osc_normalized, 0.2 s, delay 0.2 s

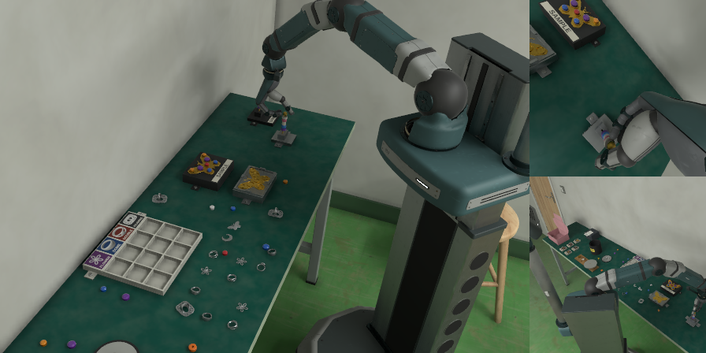R 132 -582 87, -45 39 -80, 60 -52 -60, 20, tips 15 2 125, 20 36 110, 5 39 106. Base. Camera 965 846 1083, -39 -70 -60, -89 45 6

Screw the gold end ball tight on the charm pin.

[-0.012, 0.048, -0.002, 0.006, 0.005, 0.699, 0.59, 0.000, 0.000, 0.000, 0.000, 0.000, 0.000, 0.000, 0.000, 0.000, 0.000, 0.000, 0.000]
